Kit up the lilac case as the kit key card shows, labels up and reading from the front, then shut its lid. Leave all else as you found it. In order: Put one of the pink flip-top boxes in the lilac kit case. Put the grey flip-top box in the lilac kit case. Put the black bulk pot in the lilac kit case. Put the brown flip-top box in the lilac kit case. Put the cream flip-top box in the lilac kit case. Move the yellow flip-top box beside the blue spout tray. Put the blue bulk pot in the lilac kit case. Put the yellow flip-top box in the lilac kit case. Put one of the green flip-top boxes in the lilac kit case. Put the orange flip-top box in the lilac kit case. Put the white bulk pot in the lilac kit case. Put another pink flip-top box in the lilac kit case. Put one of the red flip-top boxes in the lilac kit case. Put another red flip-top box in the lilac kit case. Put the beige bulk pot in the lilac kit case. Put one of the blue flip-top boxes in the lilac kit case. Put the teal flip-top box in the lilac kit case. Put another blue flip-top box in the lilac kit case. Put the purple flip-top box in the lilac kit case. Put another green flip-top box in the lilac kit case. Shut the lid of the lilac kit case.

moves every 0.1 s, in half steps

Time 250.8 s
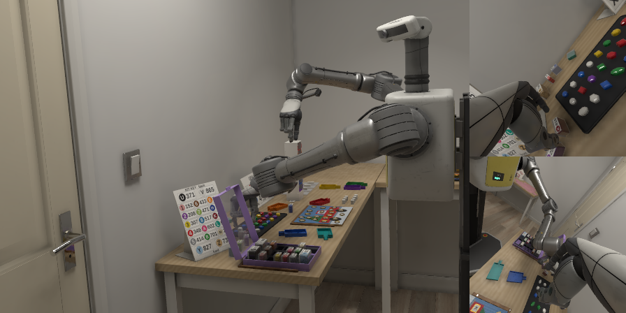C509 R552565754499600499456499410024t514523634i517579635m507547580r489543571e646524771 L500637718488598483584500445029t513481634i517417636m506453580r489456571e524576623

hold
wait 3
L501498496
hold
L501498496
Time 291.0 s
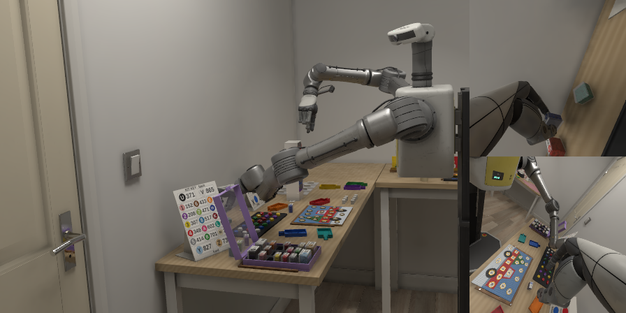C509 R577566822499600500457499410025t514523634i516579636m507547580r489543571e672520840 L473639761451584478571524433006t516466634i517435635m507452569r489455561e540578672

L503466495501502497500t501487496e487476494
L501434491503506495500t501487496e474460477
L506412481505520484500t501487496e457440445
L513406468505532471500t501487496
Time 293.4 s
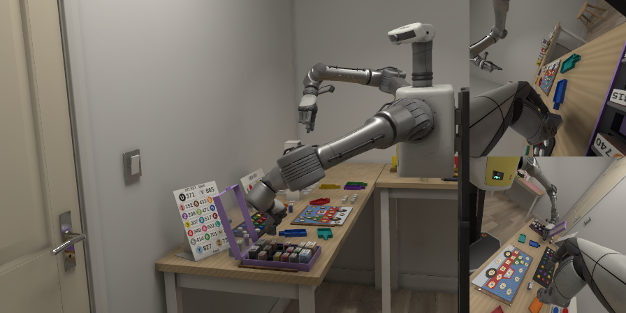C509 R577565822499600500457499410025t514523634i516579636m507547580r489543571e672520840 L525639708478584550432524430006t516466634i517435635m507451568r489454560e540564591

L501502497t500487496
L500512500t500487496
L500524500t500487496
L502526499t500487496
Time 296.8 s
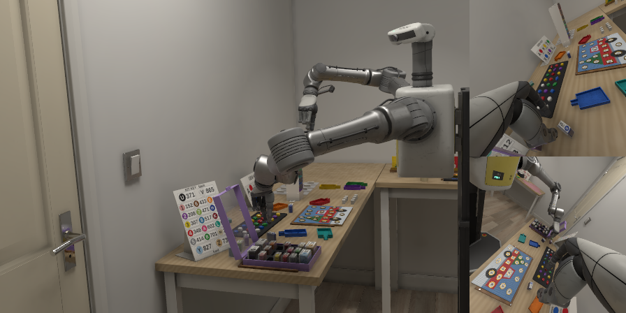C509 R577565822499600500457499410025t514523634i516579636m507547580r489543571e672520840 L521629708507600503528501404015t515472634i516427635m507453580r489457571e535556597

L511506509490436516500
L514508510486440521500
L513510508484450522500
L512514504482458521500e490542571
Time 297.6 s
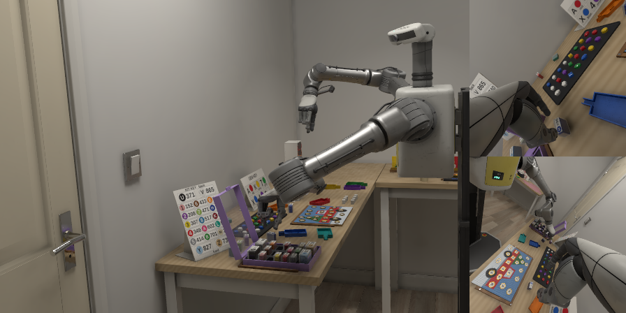C509 R577566822499600500457499410025t514523634i516579636m507547580r489543571e672520840 L524636709487598484580502440015t515472634i516427635m507453580r489457571e536578614

L501500497500500500500
hold
L501500497500502500500t500502500i500498500
L503504497500514500500t499505500i500495500
L505510496500524500500t499508500i500492500
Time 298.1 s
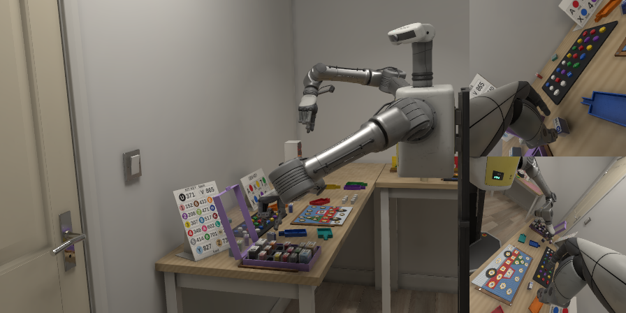C509 R577566822499600500457499410025t514523634i516579636m507547580r489543571e672520840 L524637709486598485578501437018t515473634i517425635m507453580r489457571e536577613

L504516494500518500500t499507500i500492500
L503518495t499505500
L501520497
L502520499
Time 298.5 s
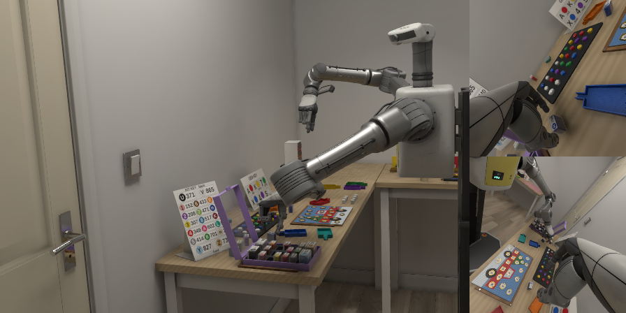C509 R577565822499600500457499410025t514523634i516579636m507547580r489543571e672520840 L524640709485598486573501431029t514480634i517418635m507453580r489457571e537578611

L502516499
L501512497
Le498496501
hold
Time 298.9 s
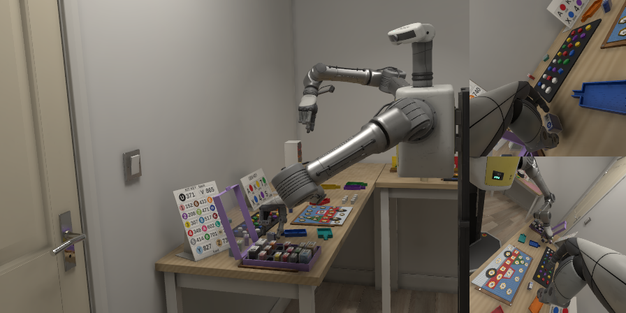C509 R577566822499600500457499410025t514523634i516579636m507547580r489543571e672520840 L524644709485598486573501431029t513481634i517417635m507453580r489457571e537580611

L501498497500502500500
hold
hold
Lt501496500i500502500
Lt501493500i500505500
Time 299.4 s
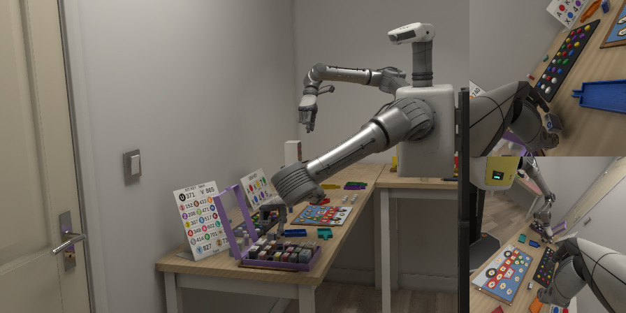C509 R577566822499600500457499410025t514523634i516579636m507547580r489543571e672520840 L525644709485598486572501431029t513480634i517417635m507453580r489457571e537579611

Li500508500
Lt501495500i500505500
Lt501496500i500505500
Lt500498499
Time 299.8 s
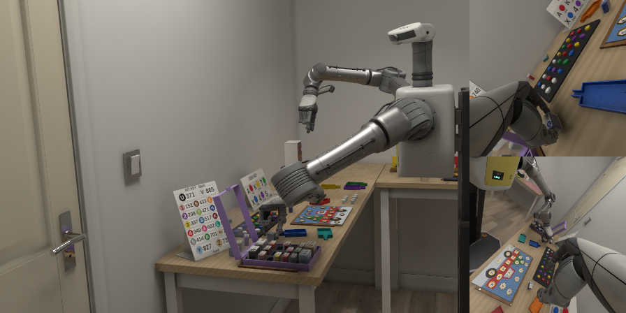C509 R577565822499600500457499410025t514523634i516579636m507547580r489543571e672520840 L525644709485598486572501431019t515473634i517424636m507453580r489457571e537579611

Lt500493498i500508498m500500498r500499498
Lt501489497i501512497m500500496r500500497
L501498497t501488497i501512497r500500497
L501490497t501488497m500500497r500500497
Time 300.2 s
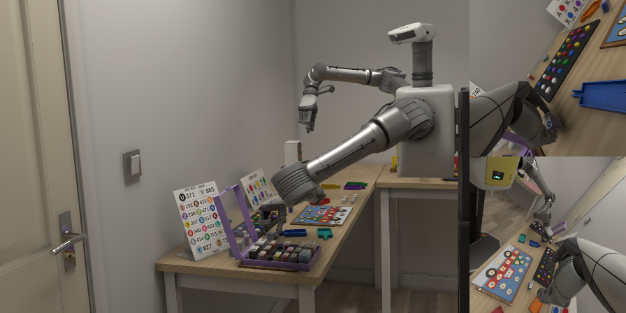C509 R577565822499600500457499410025t514523634i516579636m507547580r489543571e672520840 L525644709485598486572501431016t515472634i516426635m507453577r489457569e537579611

L501480497t500488497m500500497r500500497
L501470497t500488498m500500497r500500497
L501466497t500489498m500500497r500499497
L502476499t500488497m500500497r500499497
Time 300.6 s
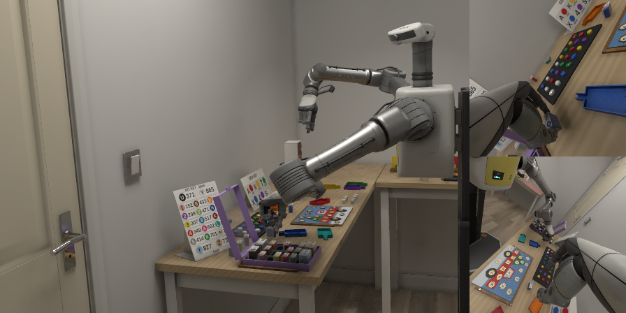C509 R577565822499600500457499410025t514523634i516579636m507547580r489543571e672520840 L525638709485598486572501431016t515472634i516426635m507453573r489456565e536576611

L501490497t500488497m500500497r500499497
Lt500488497m500500497r500499497
Lt500489497i502512497m500499497
L499492498t500489497r500499498
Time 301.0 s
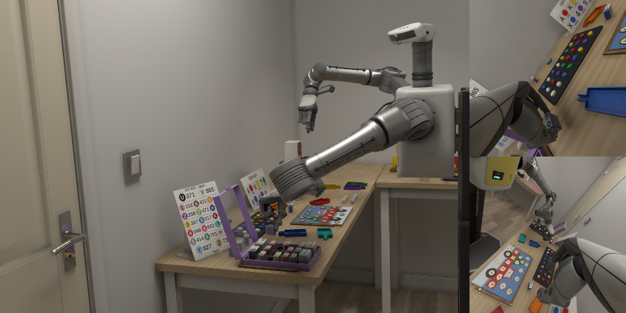C509 R577566822499600500457499410025t514523634i516579636m507547580r489543571e672520840 L525637709485598486572501431016t515472634i516426635m507453569r489455561e536576611

L498468501501502496500t500488497r500498499
L493438504501508489500t500488497m500499499
L485412507501520479500t500488497e477412487
L477396506501530470500t500488497e475382483
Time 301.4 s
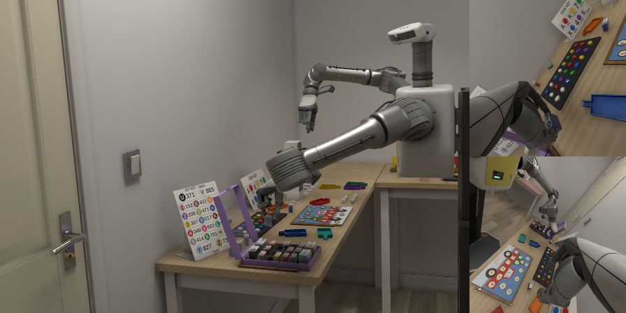C509 R577566822499600500457499410025t514523634i516579636m507547580r489543571e672520840 L524629710490599486569497428017t515472634i517426635m507452568r489453560e533566609

L469394495500540466500t500488497
L467404483498550469500t500488497
L474428464498556482500t500488497
L481452447500560494500t500488497
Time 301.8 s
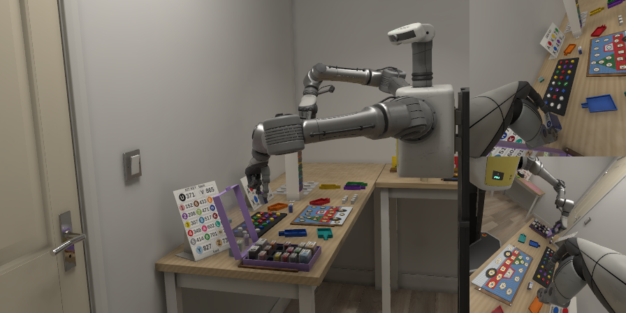C509 R577566822499600500457499410025t514523634i516579636m507547580r489543571e672520840 L517607707506599485536483408017t515472634i517426635m507451568r489453560e532542603

L491482429507560508500t500488497
L502504417514558518500t500488497
L519528410521552527500t500488497
L533546409527548531500t500488497
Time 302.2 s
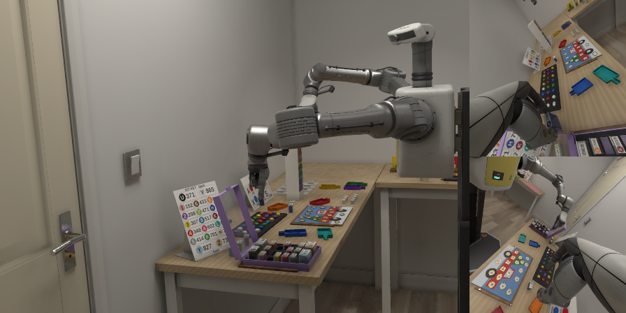C509 R577565822499600500457499410025t514523634i516579636m507547580r489543571e672520840 L517607692489599495496494400017t515472634i517426635m507451568r489453560e540538585

L550562414531544532500t500488497
L560570426534538527500t500488497
L558574445528526520500t500488497
L546574466519516513500t500488497
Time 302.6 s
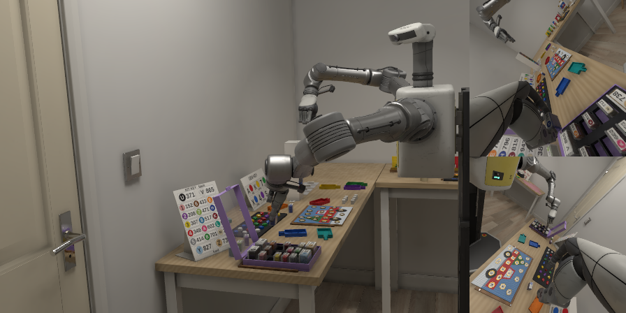C509 R577565821499600500457499410025t514523634i516579636m507547580r489543571e672520840 L526619678472594520470511405017t515472634i517426635m507451568r489453560e556543566

L529566484510510505500t500488497
L513552496t500488497
L506530500501500502500t500488497
Lt500488497
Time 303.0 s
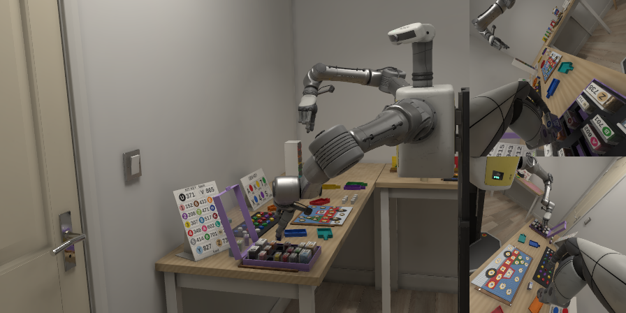C509 R577566822499600500457499410025t514523634i516579636m507547580r489543571e672521840 L531632676469591528464516408017t515472634i517426635m507451568r489453560e559551564

L504498499500500500500t500488497
L502498499t500488497
Lt500488497
Lt500488497
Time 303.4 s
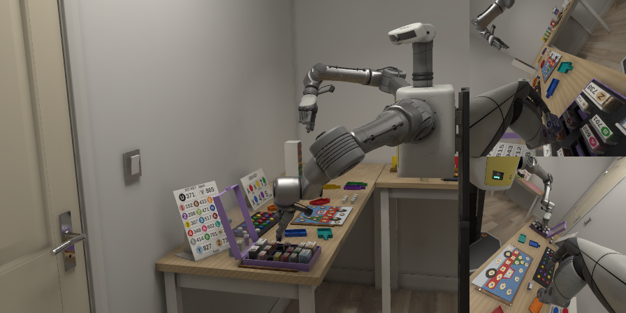C509 R577565821499600500457499410025t514523634i516579636m507547580r489543571e672520840 L531632676469591528464516408017t515472634i517426635m507451568r489453560e559551564

Lt500488497
L503500501t500488497
L503510501t500488497
L503520501t500488497
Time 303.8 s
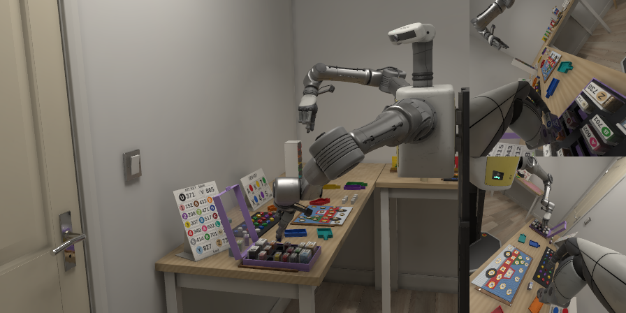C509 R577565821499600500457499410025t514523634i516579636m507547580r489543571e672520840 L531633676469591528464516408017t515472634i517426635m507451568r489453560e559552565

L502524499t500488497
L502522499t500488497
L502518499t500488497
L500514500t500488497
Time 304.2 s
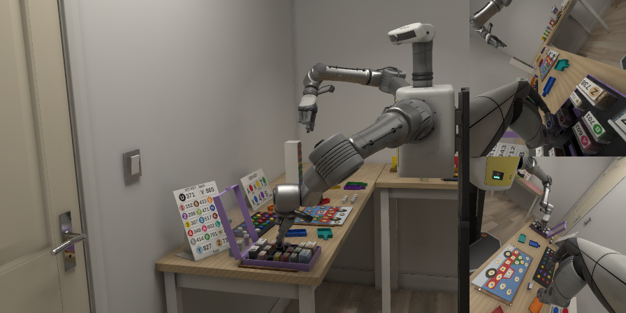C509 R577565822499600500457499410025t514523634i516579636m507547580r489543571e672520840 L531638676469591528464516408017t515472634i517426635m507451568r489453560e558556565

L502508499t500488497
L503504497t500488497
L504502494t500488497
L506502492t500488497
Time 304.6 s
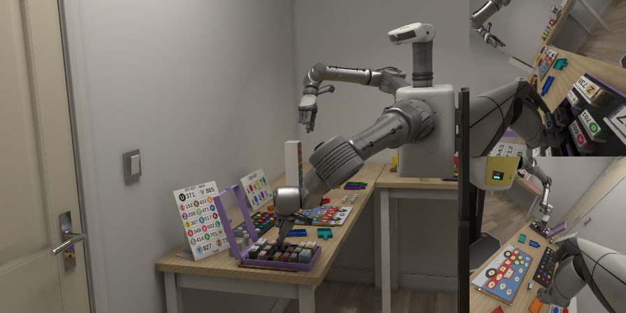C509 R577565822499600500457499410025t514523634i516579636m507547580r489543571e672520840 L531640676469591528464516408017t515472634i517426635m507451568r489453560e559557565

L504502492497498499500t499489498
L499504498492498496500t499489498
L496508506484500490500t499490498
L494510508477500487500t499491498
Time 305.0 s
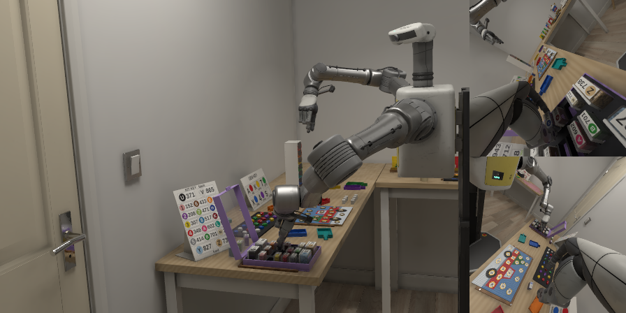C509 R577565822499600500457499410025t514523634i516579636m507547580r489543571e672520840 L531640676471592525465514407017t515471634i517424635m507451568r489453560e556556567

L493510511476500485500t499491498
L495510510479500486500t499491498
L498504507487500492500t499490498
Lt499489497
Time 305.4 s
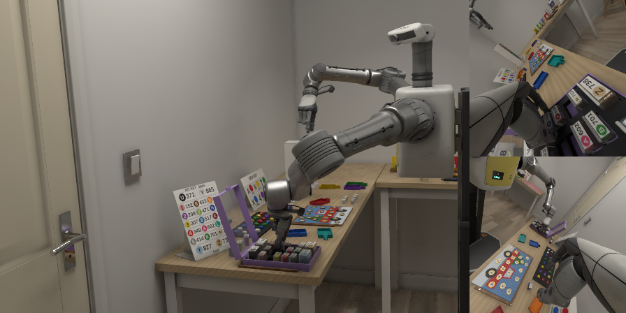C509 R577566822499600500457499410025t514523634i516579636m507547580r489543571e672520840 L530643678481598509466502406017t515472634i517426635m507451568r489453560e549554575

L502498499498500501500t499489497
Lt499489497
Lt499489497
Lt499489497
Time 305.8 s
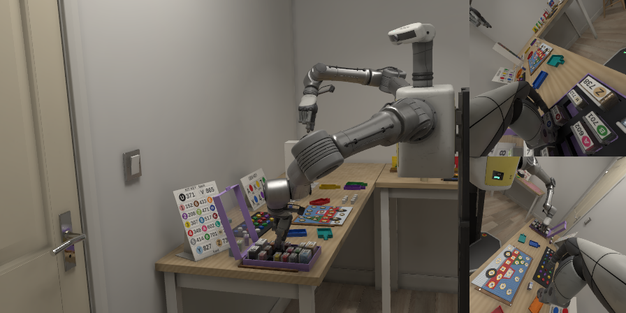C509 R577565821499600500457499410025t514523634i516579636m507547580r489543571e672520840 L530643678481598508466501406017t515472634i517426635m507451568r489453560e549554575

Lt499489497
Lt499489497
L503498501t499489497
Lt499489498
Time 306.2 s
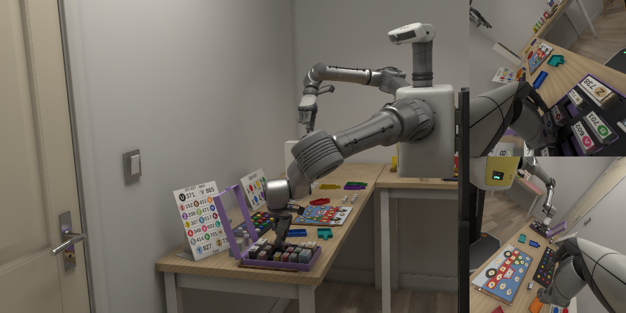C509 R577565822499600500457499410025t514523634i516579636m507547580r489543571e672520840 L530643678481598508466501406017t515472634i517426635m507451568r489453560e549554575

Lt499489498
Lt499488498
Lt499488497
Rt499497500i500503500 Lt500494499i501506499
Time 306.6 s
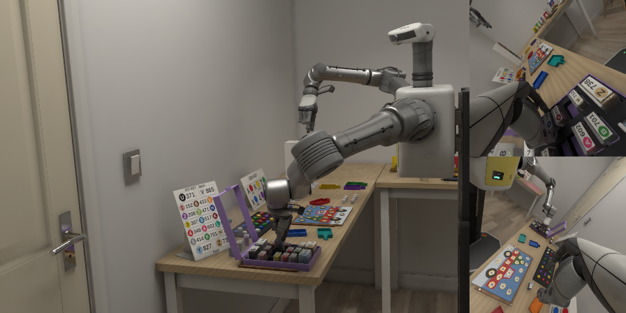C509 R577565822499600500457499410025t514522634i516579636m507547580r489543571e672520840 L530643678481598508466501406017t515472634i517426635m507451568r489453560e549554575

L502496499t500500499i500501500
Ri500503500 Lt500501500i500499500
hold
Lt500501500i500499500
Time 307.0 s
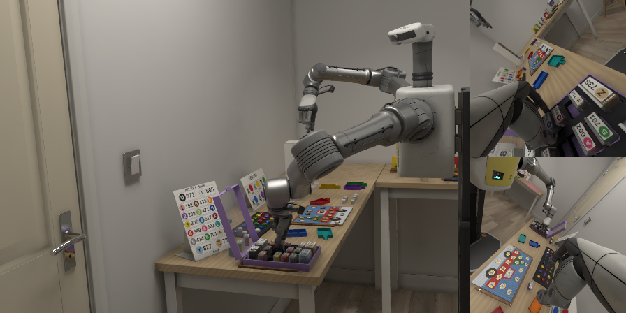C509 R577565822499600500457499410029t514520634i516582636m507547580r489543571e672520840 L530643678481598508466501406020t515474634i517424635m507451568r489453560e549554575

L501496497i500499500
L501492497t500501500i500498500
L502488499
R490498495499508498500 L504476499t500502500m500501504r500501503e496480501
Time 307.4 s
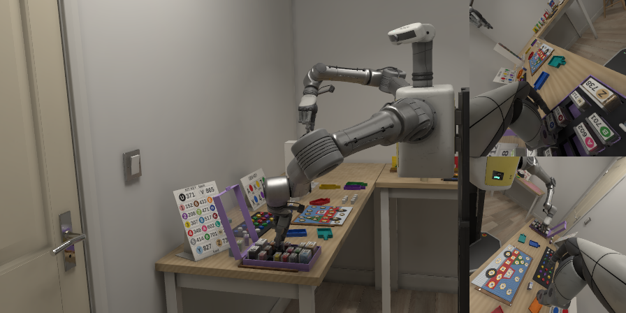C509 R577565821499600500456499410029t514520634i516582636m507547580r489543571e672520840 L530641678481598508466501406022t514475634i517423635m507451568r489453560e549553575

R468500487501520496500 L503460497m500502507r500503506
R444512478499534492500 L492438484501500496500m500502508r500503507
R427532469499546490500 L477416463499498490500m500501508r500502507
R415546465497554490500 L468400447498498488500i499499500r500501505
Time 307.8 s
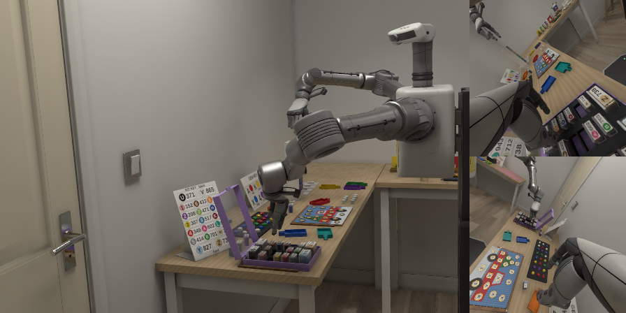C509 R566569818505600499437502422029t514520634i516582636m507547580r489543571e664523841 L528629674484598508466502406022t514477634i517422635m507454576r489456568e550541573

R412556462497558490500 L465392440499498485500m500499504
R411560460495560491500 L467390439499498485500r500500502
R412564457494560494500 L467388439498498488500
R412566457494562496500 L465388438497498490500
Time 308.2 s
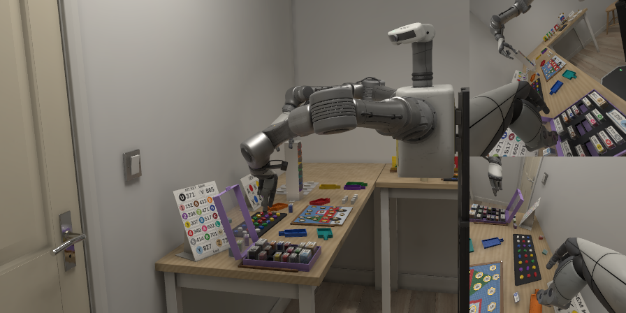C509 R547582810512599491411506455029t514520634i516582636m507547580r489543571e650530841 L520606662492599507468504405023t514477634i516421635m507453580r489457571e558527566

R415568459493562498500e434536490 L465388438495498491500
R415570459494562500500 L465390440495498491500
R417570458494560502500 L466392442496498493500e514466498
R419572457495562504500 L467398445496498493500
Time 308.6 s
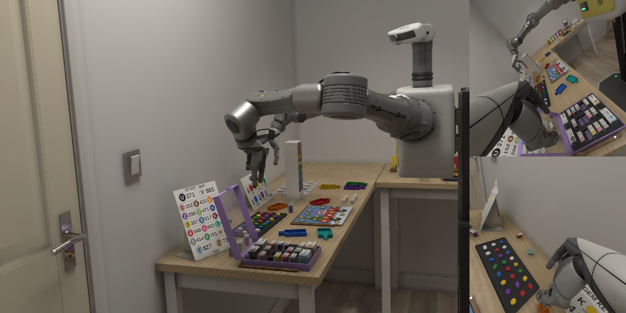C509 R526598800507598480400508504029t513520634i516582636m507547580r489543571e635539838 L512581647497600504470503405023t514477634i516421635m507453580r489457571e564518563

R421572459495562504500 L472410452494498496500
R423574458496562506500 L479426461494500496500
R423574458496562506500 L483442468495500497500
R423574458498562507500 L489462480
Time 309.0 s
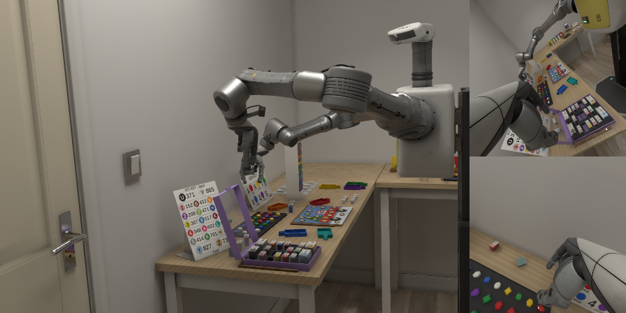C509 R509614791496597476412508547029t513520634i516582636m507547580r489543571e619555830 L507566640499600502471501404023t514477634i516421635m507453580r489457571e566515563

R425574457500562506500 L495482491
R427574459502562506500
R430572460502562506500
R435566462504558507500e418556392
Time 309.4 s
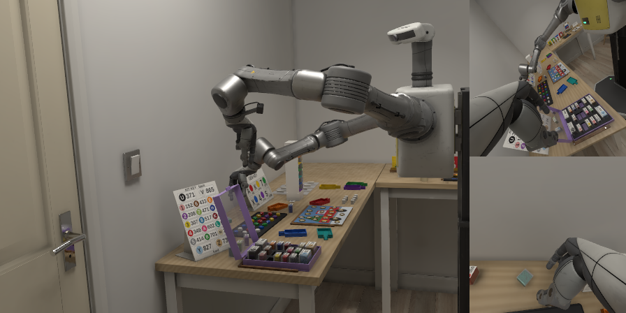C509 R494628784484597480436506577029t513520634i516582636m507547580r489543571e601571812 L506565639499600501471501404023t514477634i516421635m507453580r489457571e566514563

R443558468504550507500e428540395
R456546476506540504500
R472538484505530503500
R484526490503520503500
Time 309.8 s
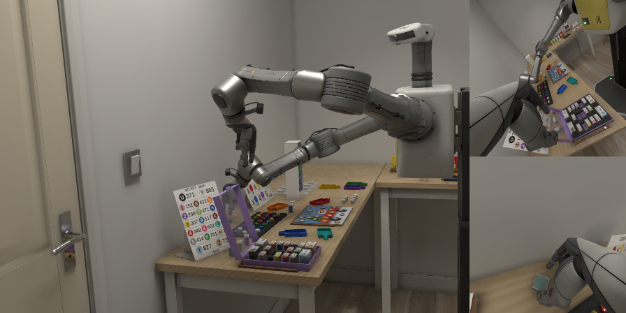C509 R483639778477597489463502593029t513520634i516582636m507547580r489543571e589578793 L506566639499600501471501404023t514477634i516421635m507453580r489457571e566515563

hold
hold
R503498501
hold
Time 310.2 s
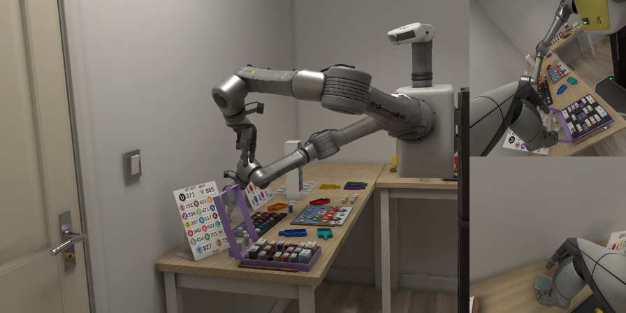C509 R483640778476597490465501594029t513520634i516582636m507547580r489543571e588579790 L507565639499600501471501404023t514477634i516421635m507453580r489457571e566515563

hold
hold
R503498503
R504498505 L505496503
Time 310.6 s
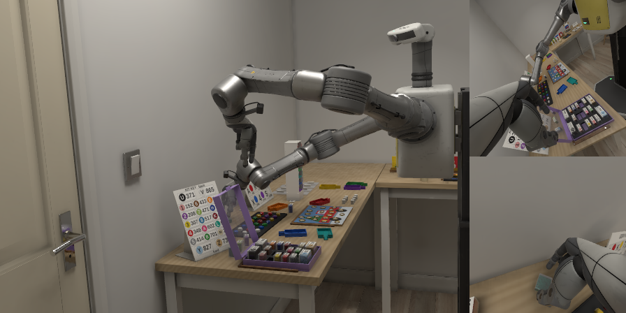C509 R483640778476597490465501594029t513520634i516582636m507547580r489543571e588579790 L507566639499600501471501404023t514477634i516421635m507453580r489457571e566515563

R504498505
hold
hold
hold
R505510503500496500500
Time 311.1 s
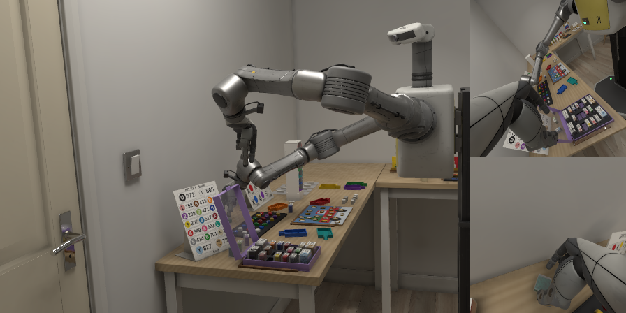C509 R483640778476597490465501594029t513520634i516582636m507547580r489543571e588579790 L507565639499600501471501404023t514477634i516421635m507453580r489457571e566515563

R506522504500492500500
R506526504
R505524503500498500500
R504520501
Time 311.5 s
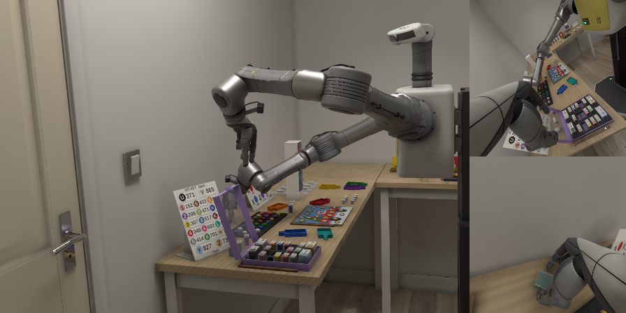C509 R483645779476597489462501592029t513520634i516582636m507547580r489543571e589582790 L507565639499600501471501404023t514477634i516421635m507453580r489457571e566515563

R503512501
R503504501
hold
hold
Rt500502500i500498500
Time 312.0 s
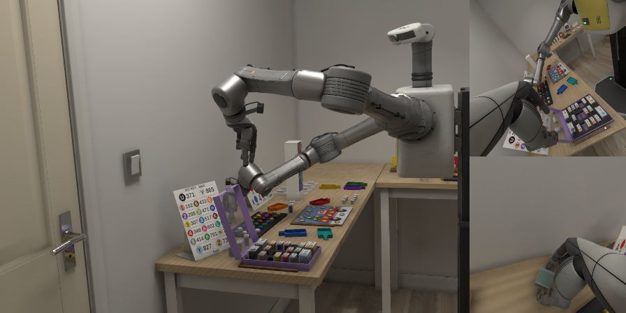C509 R483648779477597489462501592029t513520634i516582636m507547580r489543571e589583789 L507565639499600501471501404023t514477634i516421635m507453580r489457571e566515563

Rt501506500i500494500
Rt501509500i500491500
Rt501509500i500494500
Rt501503500i500494500
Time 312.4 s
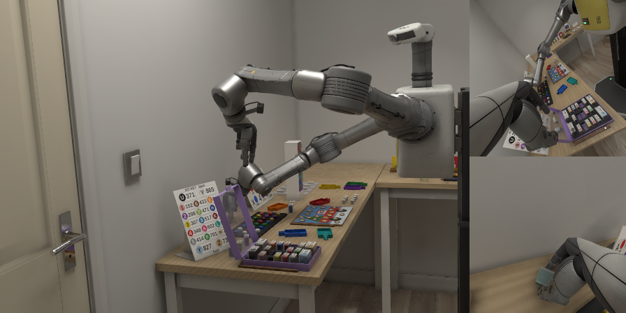C509 R483648779477597489462501592018t515527634i516576636m507547580r489543571e589583789 L507565639499600501471501404023t514477634i516421635m507453580r489457571e566515563

Rt499500500i500496499
Rt500504499i501491498m500500498r500500498
Rt501511497i502488497m500500496r500500497
Rt501513497i502488497r500500497
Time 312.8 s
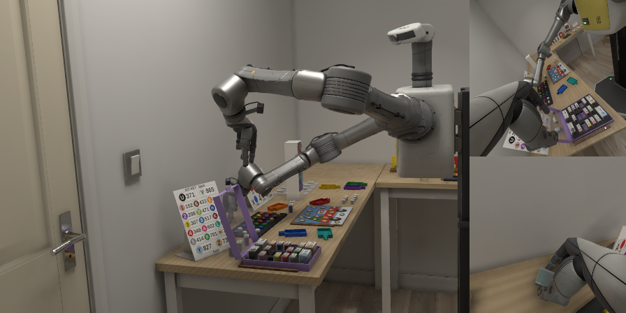C509 R483648779477597489462501592018t515527634i517573635m507547578r489543569e589583789 L507565639499600501471501404023t514477634i516421635m507453580r489457571e566515563

R503490501t501514497i501488497m500500497r500500497
R503480501t501513497m500500497r500500497
R503468501t501513497m500500497r500500497
R504464501t501513497m500500497r500500497e494480508
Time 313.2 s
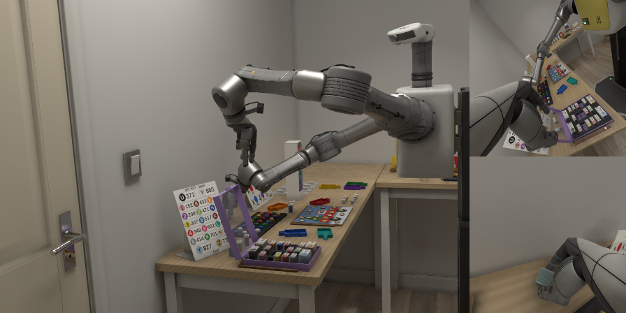C509 R483643779476597489462501592017t515527634i516573635m507547574r489544565e589581790 L507565639499600501471501404023t514477634i516421635m507453580r489457571e566515563

R504474501t501513497m500500497r500501497
Rt501513497m500500497r500501497
Rt501513497m500500497r500501497
Rt501513497m500500497r500501498
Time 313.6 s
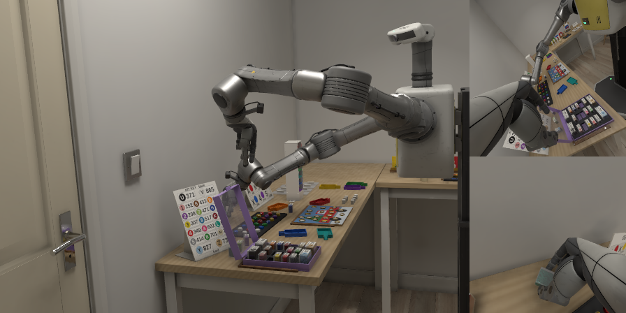C509 R483641779477597489462501592017t515527634i516573635m507547570r489545562e589579792 L507565639499600501471501404023t514477634i516421635m507453580r489457571e566515563

R504496499500496500500t501513497m500501497
R511490490500484500500t501513497r500502499
R523486480498470501500t500513497
R534486468497454499500t500513497
